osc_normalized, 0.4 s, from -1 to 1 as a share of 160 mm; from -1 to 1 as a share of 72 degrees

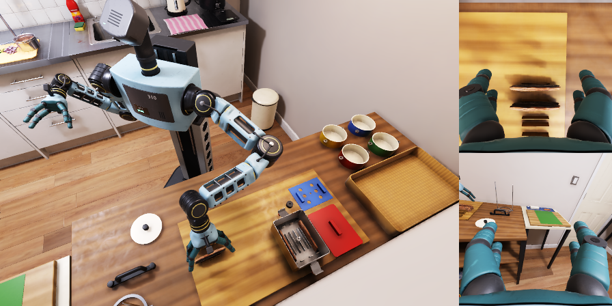R 306 -352 1091, 86 50 -14, 52 -83 19, 112, tips 19 -66 131, 19 66 131, -19 66 131, -19 -66 131. L 493 412 915, 30 30 -91, 70 -72 0, 112, tips 19 72 127, 19 -72 127, -19 -72 128, -19 72 128. Base. Camera 646 543 1706, -57 -22 -79, -36 93 -1

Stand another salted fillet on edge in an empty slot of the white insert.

[0.000, 0.000, 0.000, 0.000, 0.000, 0.000, -1.00, 0.000, 0.000, 0.000, 0.000, 0.000, 0.000, 0.000, 0.000, 0.000, 0.000, 0.000, 0.000, 0.003, 0.003, -0.073, 0.000, 0.000, 0.000, -1.00, 0.000, 0.000, 0.000, 0.000, 0.000, 0.000, 0.000, 0.000, 0.000, 0.000, 0.000, 0.000, 0.000, 0.000, 0.000]
